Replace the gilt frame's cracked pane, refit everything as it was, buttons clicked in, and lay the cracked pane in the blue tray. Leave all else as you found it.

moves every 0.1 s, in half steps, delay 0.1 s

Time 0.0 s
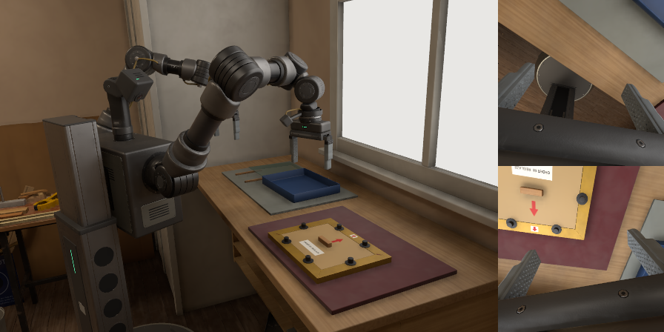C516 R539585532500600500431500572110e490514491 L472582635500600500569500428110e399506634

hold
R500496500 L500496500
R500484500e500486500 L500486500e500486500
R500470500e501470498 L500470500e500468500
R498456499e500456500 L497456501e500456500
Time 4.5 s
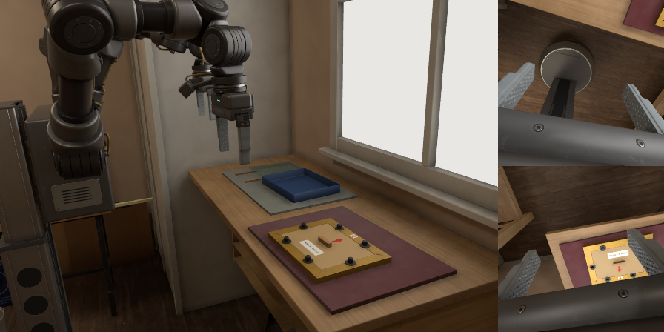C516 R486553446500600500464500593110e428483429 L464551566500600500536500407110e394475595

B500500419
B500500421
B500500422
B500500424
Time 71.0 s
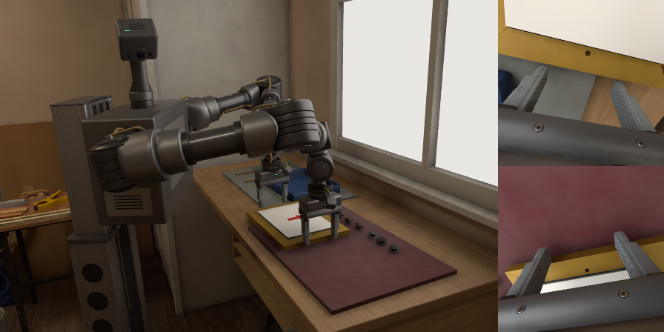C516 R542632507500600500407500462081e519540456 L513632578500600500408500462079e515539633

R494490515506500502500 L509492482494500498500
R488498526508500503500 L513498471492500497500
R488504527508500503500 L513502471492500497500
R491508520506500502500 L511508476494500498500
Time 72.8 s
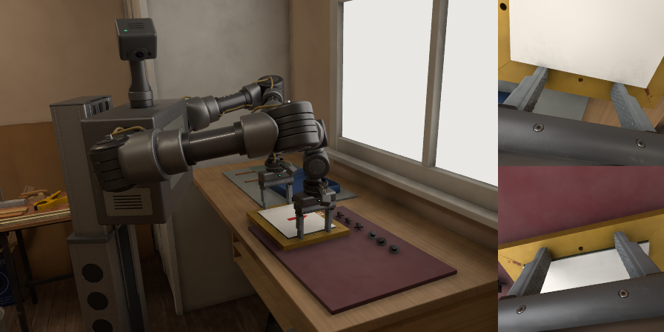C516 R539632515498600505407500462081e519541458 L516632570502600496407500462079e517539629

R497492509 L504492489
R497482509 L504482489
R498476506 L506476485
R502476494 L510474474
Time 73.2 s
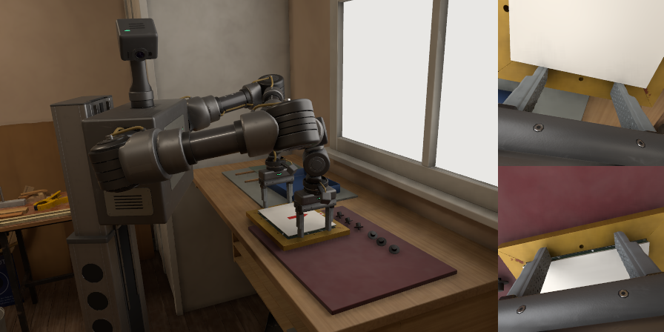C516 R539630514498600504407500462081e519540458 L517630570502600496407500462079e517538629

R515484465 L523482444
R527494433 L534492412
R537500411e492492429 L544498391e533496405
R540500404 L545498382e529496398
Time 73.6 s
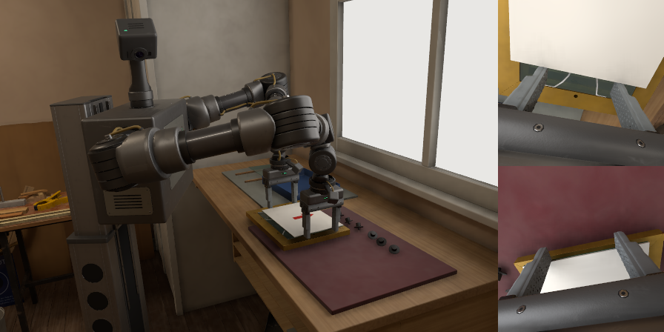C516 R543627504498600504407500462081e518538451 L521627559501600496407500462079e520536620

R538498403 L545496382e523500396
R537498405 L545496384e518504398
R539498406 L546498385e512504398
R540500404 L547498383e506506396
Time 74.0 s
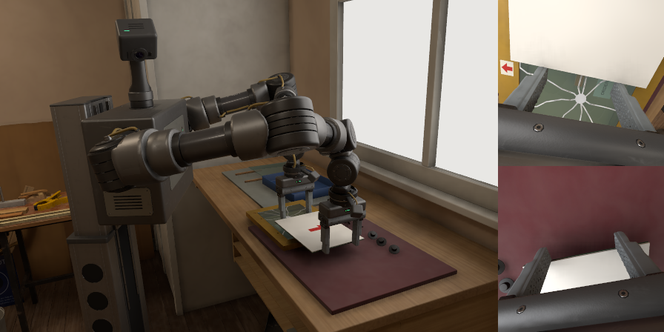C516 R552627482498600505407500462081e516537437 L530627537501600496407499462079e526536599

R540500404 L545498382e500506396
R537500405 L545498384e494510394
R534500412 L542498392e490510400
R529504426 L537502405e486510412
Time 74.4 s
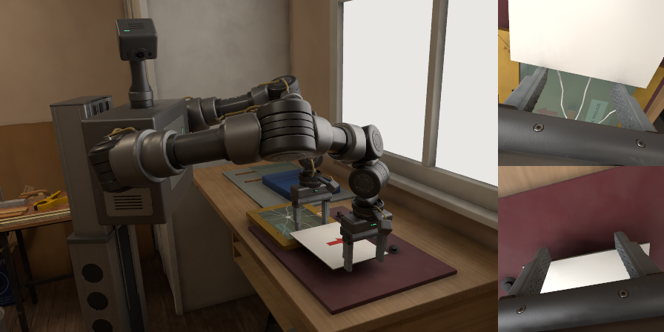C516 R561627460498600505407500462081e513536427 L539628516501600496407499462079e526537577

R518516456 L526512435
R507528486 L513524464
R501532504 L506530483
R496532511 L503530491
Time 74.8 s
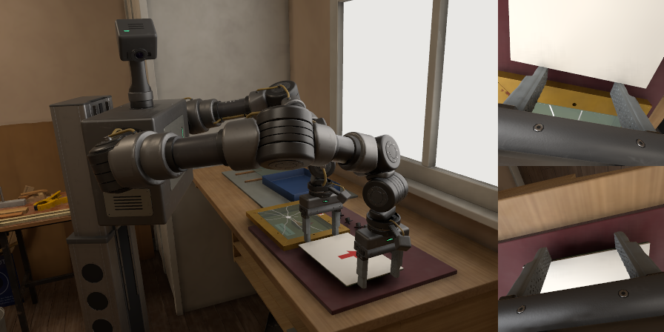C516 R565631450499600505407501462081e512539424 L543631506501600496407500462079e524540564

R496528511 L503526491
R497522509 L504520489
R497512509 L502510490
hold
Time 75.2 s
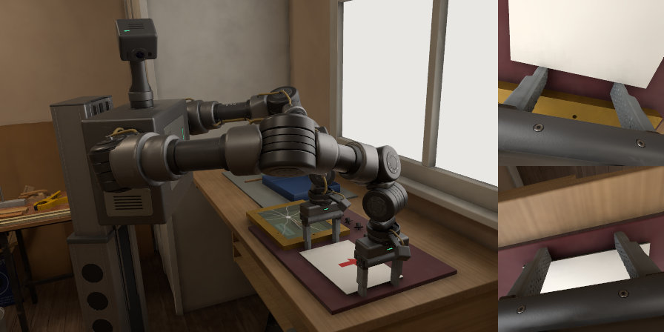C516 R565637450499600505407501462081e513543425 L543636506501600496407500462079e524545563

R496502511
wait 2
R497502508 L500502494
R499502504 L499502497
R500502500 L497502501496500499500
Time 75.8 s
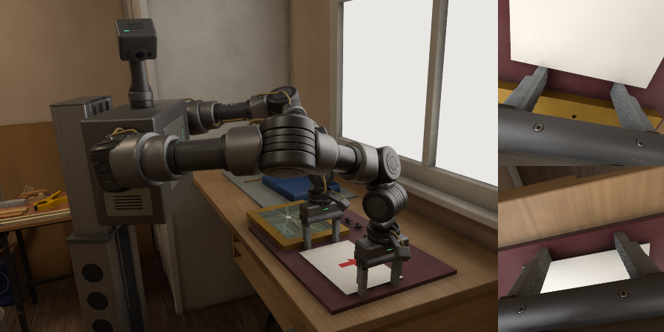C516 R565637450498600505407500462081e513543425 L543636506502600496407500462079e524545563

R501498496 L498498506
R502480494 L498476506
R501456498 L498448506498500499500
R495440509 L494424511494506498500
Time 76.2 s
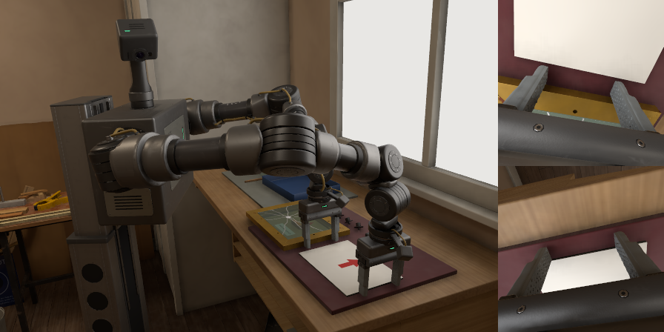C516 R566634450498600506407500462081e513543425 L543633507502600494407500462079e525544566

R490442522 L489418524489516494500e500438559
R480462548 L482440549478534485500
R471484574497500501500 L473468573468552476500
R467496590 L466488592463560467500
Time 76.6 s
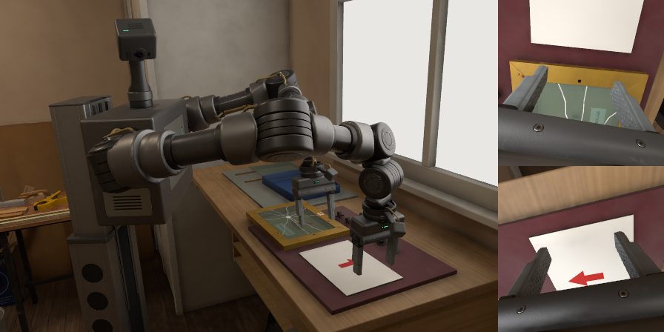C516 R563625454498600506407500462081e512536425 L540620511507599485403503474079e525533579

R465498596496500499500e510490536 L463492595461562462500
R461498594 L459492594463560457500
R461498590498500499500 L458490591465556451500
R463498589 L459492589467552445500
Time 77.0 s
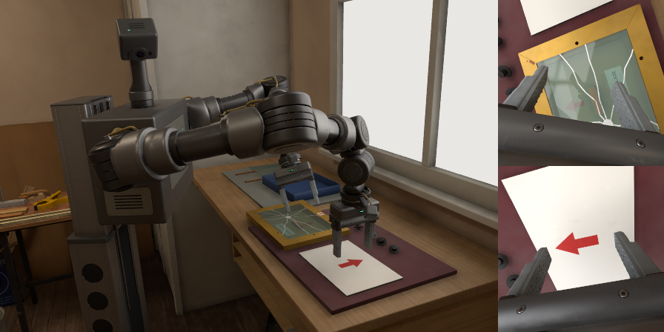C516 R555624476499600504407500462081e514534432 L532617533521584451407533517079e521539621

R465500589498500499500 L463492591469550444500
R465500589 L462490593473546441500
R463498589498500499500 L462488593472540437500
R461498588498500499500e507494569 L462494593474534433500
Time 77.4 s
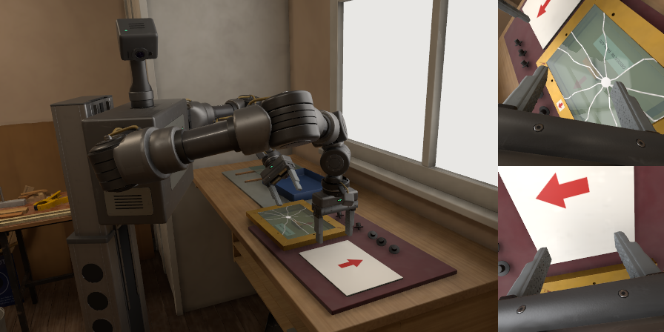C516 R548624495499600502407500462081e517535442 L524615552530560426438571533079e495559660

R461498590e502480582 L464498593475530429500
R463498589498500499500e499480585 L472508577480522439500
R466498586498500499500e497488578 L480516554486514457500
R476502566 L490518528491508478500
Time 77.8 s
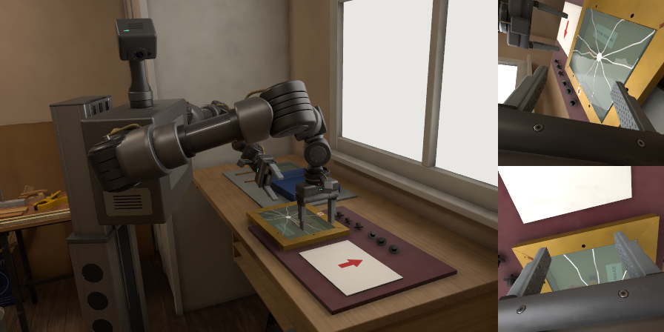C516 R539623513500600500407500462081e517532458 L517615569536533413482594528079e462566678

R486502539 L497512509
R492500516 L501506498
R496500505
hold
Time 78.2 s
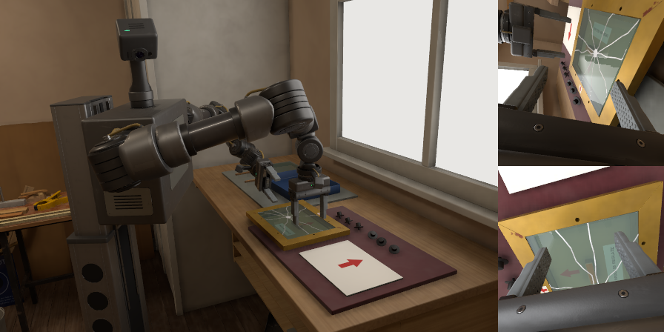C516 R536623521500600500407500462081e517532467 L516617571536528411489596526079e459567679

hold
R500506500
R500514500 L500500500501500498500
R501522498 L499500497
R500526500
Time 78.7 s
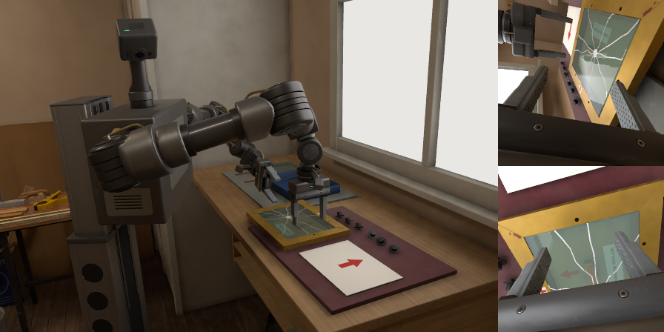C516 R536625521500600500407500462081e517533467 L516617571536528411489596526079e459567679

R500528500
R498530499
R498526499 L501500498
R500520500 L503502492
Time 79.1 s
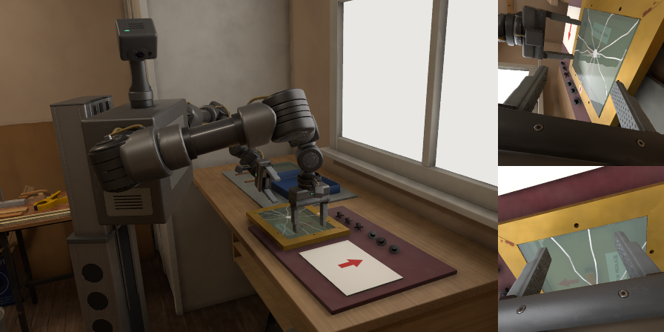C516 R536631521500600500407500462081e518537468 L516617571536528411490596526079e459567679

R500512500 L508506479
L512510468
L517512459
L517512459
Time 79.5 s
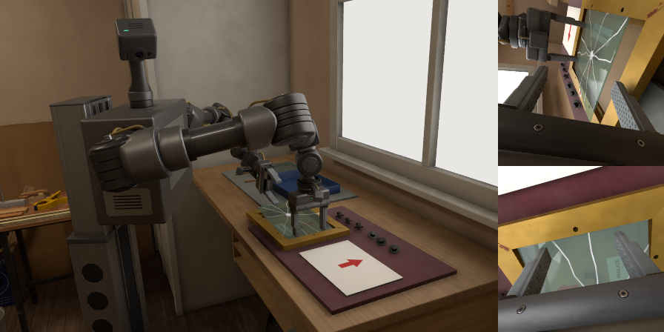C516 R536633521500600500407500462081e518539468 L517619567536528411490596526079e463569677

L514510467e538514482
L510508478
L506504489
L501502496
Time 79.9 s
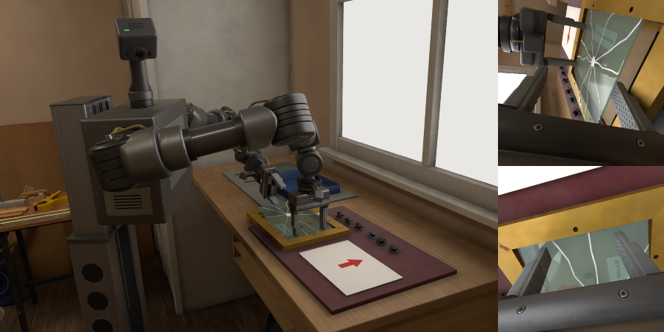C516 R536633521500600500407500462081e518539468 L520621560536528411490596526079e471573673

hold
hold
R500496500 L500500500500500500460
R500484500 L500500500500500500460
R501458498 L500500500500500500460
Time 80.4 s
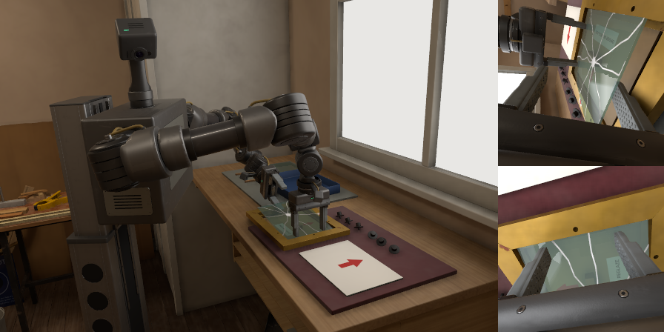C516 R536633521500600500407500462081e518539468 L520621560536528411490596526078e471573673

R503436491 L498500499500500500460
R510424472 L498498499500500500460
R518428451 L499498497500500500465
R523448436
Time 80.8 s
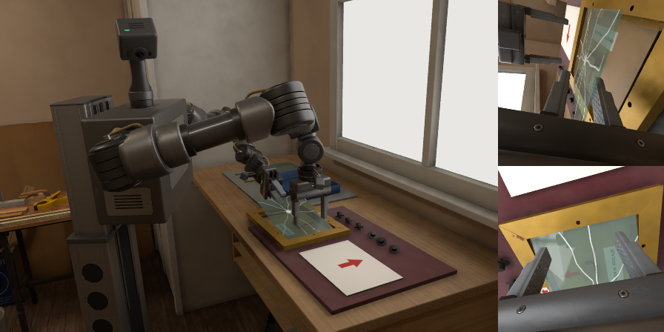C516 R537621519500600500407500462081e517531465 L520621560536529411489596526020e471573673

R527468431e491470450
R525486439 L500498500
R518496456 L500490500
R509500476 L499472502
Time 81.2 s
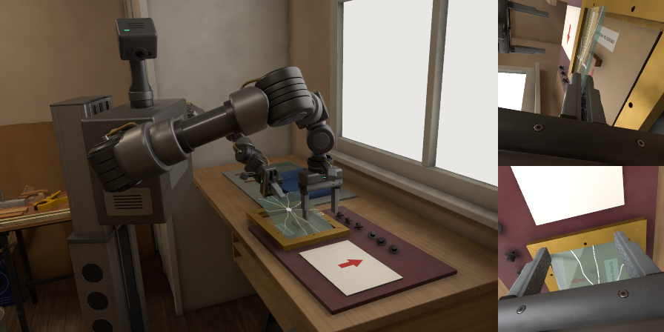C516 R542614506500600500407500462081e515525454 L520621560536528411489596526002e471573673

R503500491 L499454502
L499442504
L497444503
L497456501498500499500
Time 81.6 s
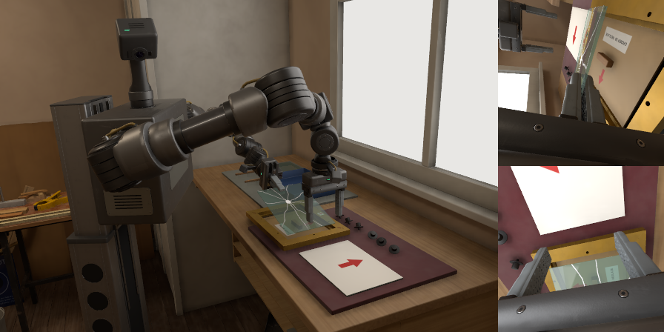C516 R544614503500600500407500462081e515525452 L520613560536529412489596527002e469569675

L499470502
hold
L500494500
hold
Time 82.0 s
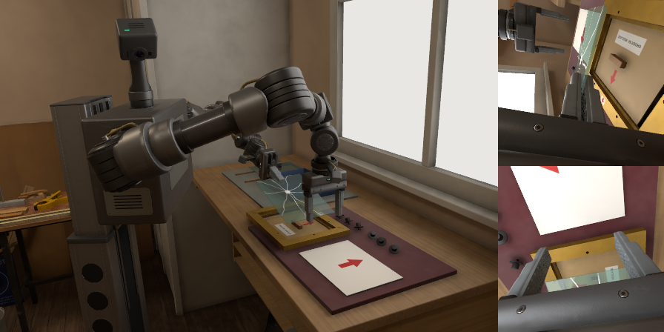C516 R544614503500600500407500462081e515525452 L520606561536529411489596527002e467566676

hold
L502500511
L505500527
L512500560
L516500589
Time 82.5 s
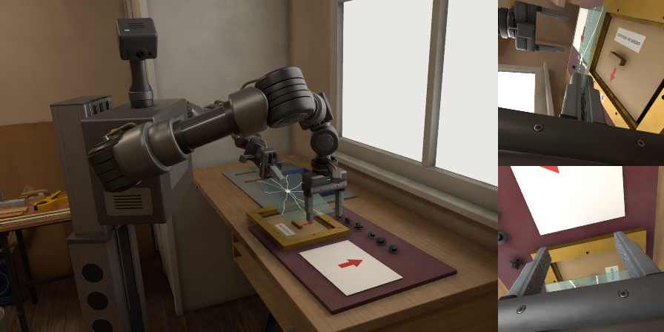C516 R544614503500600500407500462081e515525452 L520606562536529411489596527002e465565677

L520500608500498500500
L521500610
L523500613
L523500611498498499500
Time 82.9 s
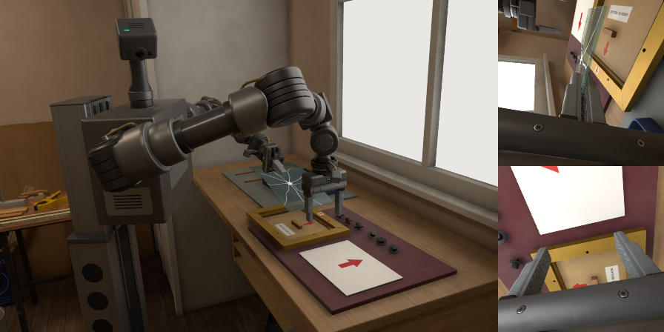C516 R544614503500600500407500462081e515525452 L524606584537529412489596527002e451561681

L523500611
L523502611500498500500
L523502611
L521500610500498500500
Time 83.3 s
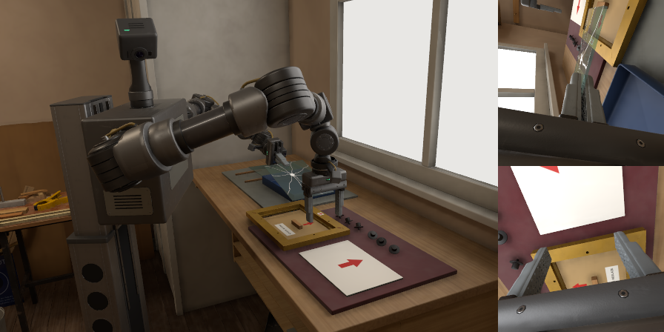C516 R544614503500600500407500462081e515525452 L529606608537529412489596526002e443558682

L523500611
L523502611501498498500
L522502608
L521500599500498500500
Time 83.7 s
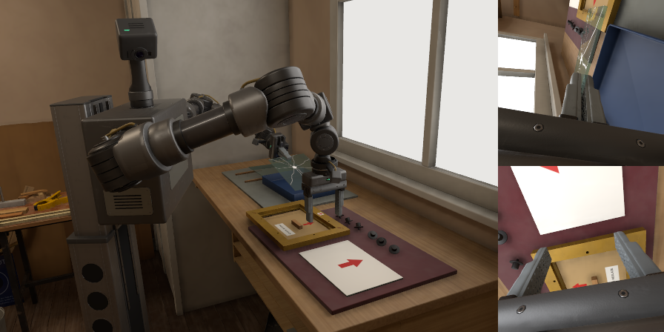C516 R544614503500600500407500462081e515525452 L533607631538529412489596526002e442557682

L517500570
L511500540500498500500
L505500517
hold
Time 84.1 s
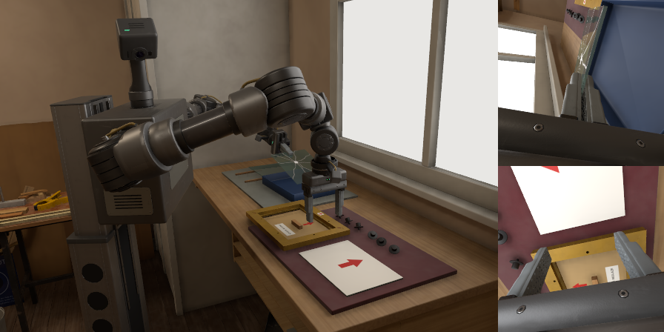C516 R544614503500600500407500462081e515525452 L536607647539529412488596526002e446558682

hold
hold
L501504498
L499510496
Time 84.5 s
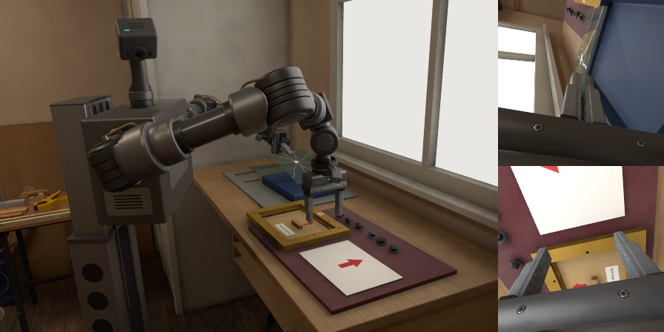C516 R544614503500600500407500462081e515525452 L536607648539529413488596527002e446558682

L499522496
L499532496
L499538496
L499538497
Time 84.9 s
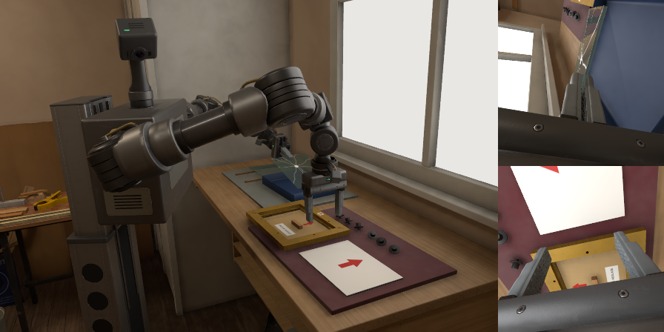C516 R544614503500600500407500462081e515525452 L536612647539529413488596527002e447559682

L498538499
L498536499500502500500
L498526499
L501516498
